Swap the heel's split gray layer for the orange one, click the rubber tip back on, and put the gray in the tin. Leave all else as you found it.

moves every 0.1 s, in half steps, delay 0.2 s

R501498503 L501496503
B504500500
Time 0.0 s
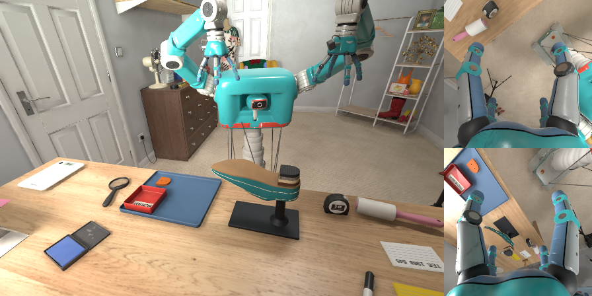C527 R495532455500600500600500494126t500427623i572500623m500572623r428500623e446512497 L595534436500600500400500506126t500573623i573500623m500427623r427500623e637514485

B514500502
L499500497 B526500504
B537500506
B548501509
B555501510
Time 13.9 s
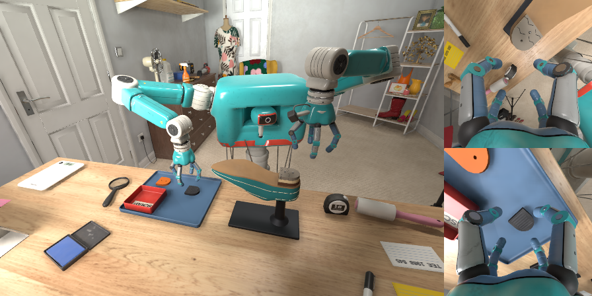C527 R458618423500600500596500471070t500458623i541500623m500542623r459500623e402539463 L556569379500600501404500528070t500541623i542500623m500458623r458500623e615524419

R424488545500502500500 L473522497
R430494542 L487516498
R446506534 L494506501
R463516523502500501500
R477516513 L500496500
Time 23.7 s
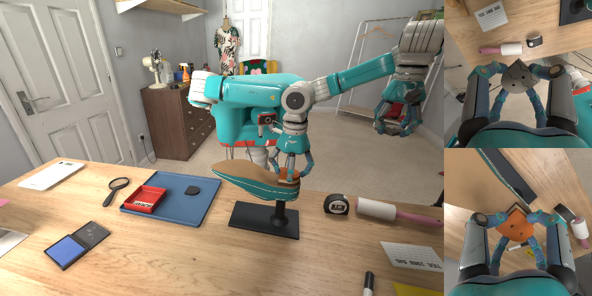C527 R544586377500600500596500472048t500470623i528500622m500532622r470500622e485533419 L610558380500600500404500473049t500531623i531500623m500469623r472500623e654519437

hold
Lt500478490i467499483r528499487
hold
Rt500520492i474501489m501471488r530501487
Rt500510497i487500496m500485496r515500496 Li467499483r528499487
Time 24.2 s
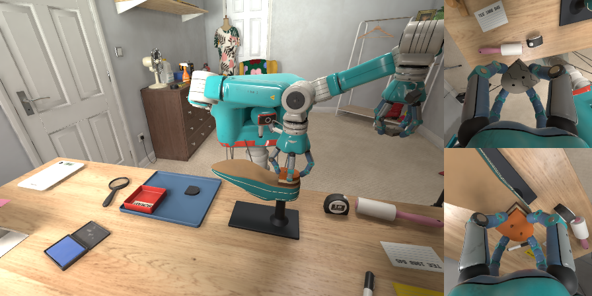C527 R544586377500600501596501472048t500470623i528500622m500532622r470500622e485533419 L610558380500600500404500473049t500531623i531500623m500469623r472500623e654519437

Rt500499500i500500501m500500501r500500501 Li467499483m499531485r528499487
Rt500498500i501500500m500501500r499500500 Li467499483m499531485r528499487
Rt500497500i503500500m500502500r498500500 Li467499484m499531486r528499488
R499498502t500497500i503500499m500503499r497500499 Li467499484m499531486r528499488
Rt500492500i511500500m500509500r492500500 Li467499483m499531485r528499487
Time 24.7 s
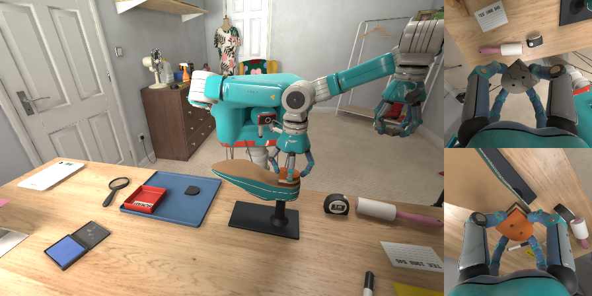C527 R544586377500600501596500472053t500467623i529500623m500534623r467500623e485533419 L610558380500600500404500473049t500531622i531500623m500469623r472500623e654519437

R499490502r491500500 Li467499483m499531485r528499487
R500480500m500505500r493500500 Li467499483m499531485r528499487
R499466502497500501500i505500500m500502500r497500500 Li467499483m499531485r528499487
R497450505 Li467499483m499531485r528499487
R485450512 Li467499483m499531485r528498487
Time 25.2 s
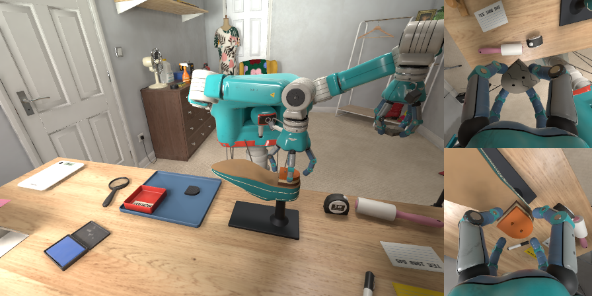C527 R544584377500600500596500472068t500459623i540500623m500541623r459500623e486532419 L610558380500600500404500473049t500531622i531500623m500469623r472500623e654519437

R468464519 Li467499483m499531485r528498487
R447480529 Li467498483m499531485r528498487
R430490540e408476508 Li467498483m499531485r528498487
R418496546e396478514 Li467498483m499531485r528498487
R413496550e397484520 Li467498483m499531485r528498487
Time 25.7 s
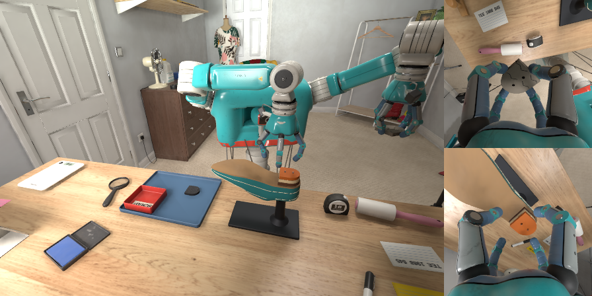C527 R535575382499600499596500472069t500459623i542500623m500541623r458500623e477526420 L610558380499600500404500473049t500531622i531500623m500469623r472500623e654519437

R410498551e398490526 Li467498483m499531485r528498487
R410498551e405494530 Li467498483m499531485r528498487
R413496550e407494538 Li467498483m499531485r528498487
R413496550e410498543 Li467498483m499531485r528498487
R412496549e413500550 Li467498483m499531485r528498487
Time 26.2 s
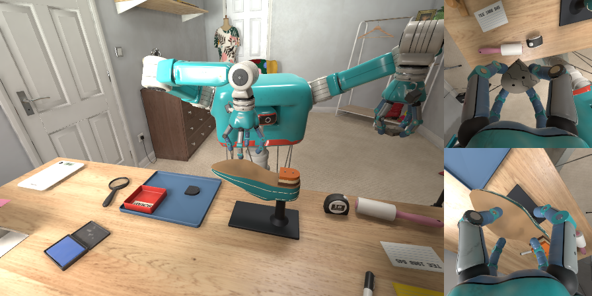C527 R511575395500600499596500472069t500459623i542500623m500541623r458500623e448522426 L610558380499600500404500473049t500531622i531500623m500469623r472500623e654519437

R412498549e417502555 Li467498483m499531485r528498487
R412500549e421506560 Li467498483m499531485r528498487
R413504550e424510567 Li467498483m499531485r528498487
R414516548e429514570 Li467498483m499531485r528498487
R417528548 Li467498483m499531485r528498487
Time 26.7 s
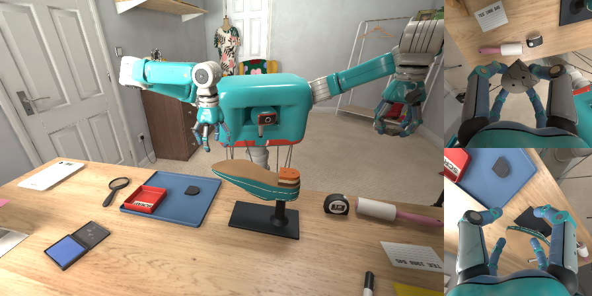C527 R486575408500600499596500472069t500459623i542500623m500541623r458500623e425522441 L610558380499600500404500473049t500531622i531500623m500469623r472500623e654519437

R429546541 Li467498483m499531485r528498487
R442566533500502500500 Li467498483m499531485r528498487
R458580523 Li467498483m498531485r528498487
R477590513 Li467498483m498531485r528498487
R491594506 Li467498483m498531485r528498487
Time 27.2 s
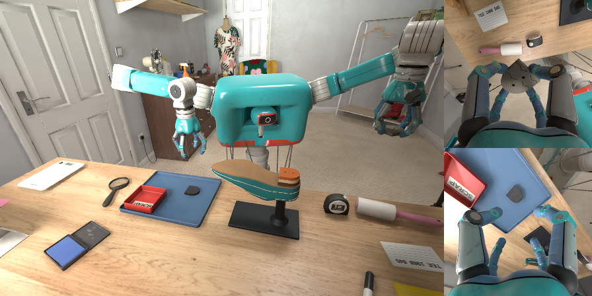C527 R467589419500600499596500471069t500459623i542500623m500541623r458500623e408528459 L610558380499600500404500473049t500531622i531500623m500469623r472500623e654519437

R498596503 Li467498483m498531485r528498487
R500586500e505528475 Li467498483m498531485r528498487
R500570500 Li467498483m498531485r528498487
R501550503 Li467498483m498531485r528498487
R501530503500500500500 Li467498483m498531485r528498487
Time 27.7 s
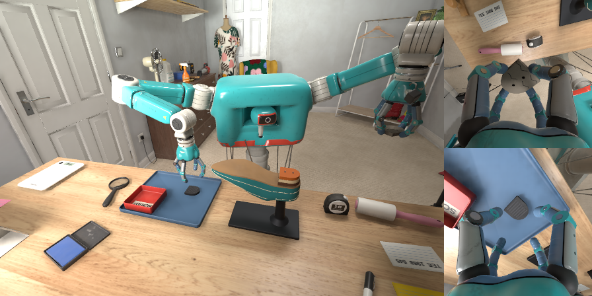C527 R465615419500600500596500471069t500459623i542500623m500541623r458500623e406538456 L610558380500600500404500473049t500531622i531500623m500469623r472500623e654519437

R499514502 Li467498483m498531485r528497487
Li467498483m498531485r528497487
Li467498483m498531485r528497487
Li467498483m498531485r528497487
Li467498483m498531485r528497487
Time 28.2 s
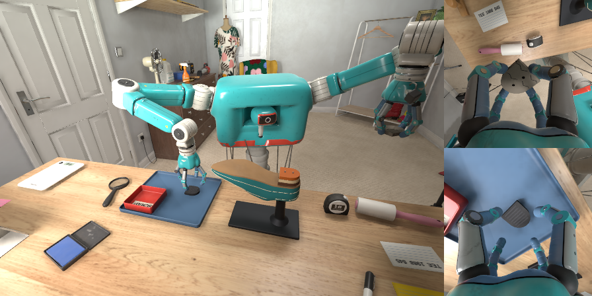C527 R465621420500600500596500471069t500459623i542500623m500541623r458500623e406541454 L610558380500600500404500473049t500531622i531500623m500469623r472500623e654519437

Li467497483m498531485r528497487
Li467497483m498531485r528497487
Li467497483m498531485r528497487
Li467497483m498531485r528497487
R502502501 Lt500479491i467497483m498531485r528497487
R502512501 Li467497483m498531485r528497487
R502526501500498500500 Li467497483m498531485r528497487
R502536501t500501500i499500500m500499500r501500500 Li467497483m498531485r528497487
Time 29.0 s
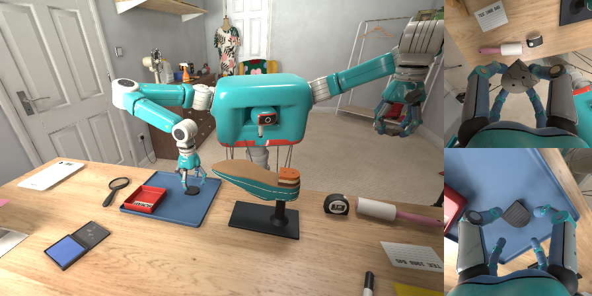C527 R465622419500600500596500471069t500459623i542500623m500541623r458500623e406541454 L610558380500600500404500473049t500531622i531500623m500469623r472500623e654519437

R501534503t500505500i495500500m500495500r505500500 Li467497483m498531485r528497487
R499526502 Li467497483m498531485r528497487
R500514500500500500500t500505500i495500500m500495500r505500500 Li467497483m498532485r528497487
Rt500504500i495500500m500495500r505500500 Li467497483m498532485r528497487
Rt500504500i496500500m500495500r505500500 Li467497483m498532485r528497487
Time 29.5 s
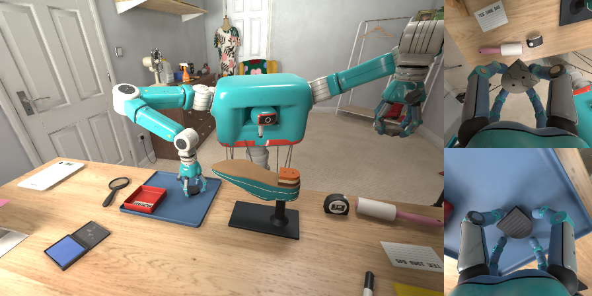C527 R465631419500600500596500472061t500463623i538500623m500538623r462500623e407546451 L610558380500600500404500473049t500531622i531500623m500469623r472500623e654519437

Rt500504500i495500500m500495500r505500500 Li467497483m498532485r528497487
Rt500504500i496500500m500495500r505500500 Li467497483m498532485r528497487
Rt500504500i496500500m500495500r505500500 Li467497483m498532485r528497487
Rt500499500i496500500m500501500r505500500 Li467497483m498532485r528497487
Ri496500500r502500500 Li467497483m498532485r528497487
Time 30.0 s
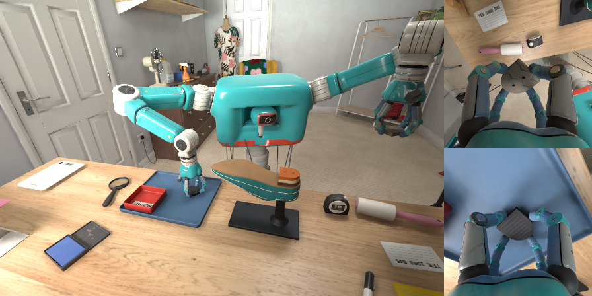C527 R465631419500600500596500472051t500468623i532500623m500533623r468500623e407546450 L610558380500600500404500473049t500531622i531500623m500469623r472500623e654519437

Rt500501500i499500500m500498500 Li467497483m498532485r528497487
Rt500511497i487500496m500484496r514500495 Li467497483m498532485r528497487
Rt500520493i475500489m500472489r526500488 Li467497483m498532485r528497487
Rt500524490i468500484m500466484r533500483 Li467497483m498532485r528497487
Li467497483m498532485r528497487
R499490502r530500485 Li467497483m498532485r528497487
R499480502m500468484 Li467497483m498532485r528497487
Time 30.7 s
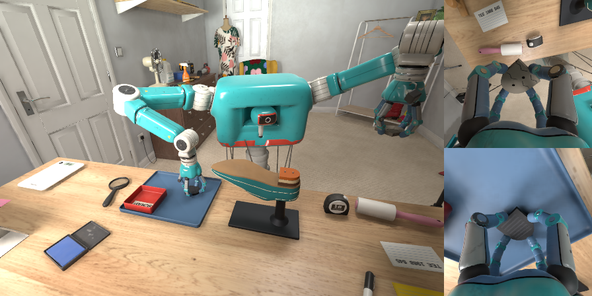C527 R465631419500600500596500472048t500470623i529500623m500531623r472500622e407546450 L610558380500600500404500473049t500531622i531500623m500469623r472500623e654519437

R501460503 Li467497483m498532485r528497487
R501438503 Li467497483m498532485r528497487
R502416501 Li467497483m498532485r528497487
R500400500e495452528 Li467497483m497532485r528497487
R500392500e498452528 Li467497483m497532485r528497487
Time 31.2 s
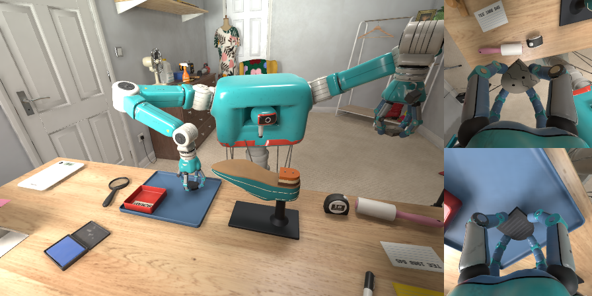C527 R465623419500600500596500472047t500470623i529500623m500531623r472500622e406543453 L610558380500600500404500473049t500531622i531500623m500469623r472500623e654519437

R503390502e500460524 Li467497483m497532485r528497487
R512392496e507464512 Li468497483m497532485r528497487
R522394488e515466496 Li468497483m497532485r528497487
R541404479e528466473 Li468497483m497532485r528497487
R556416470 Li468497483m497532485r528497486
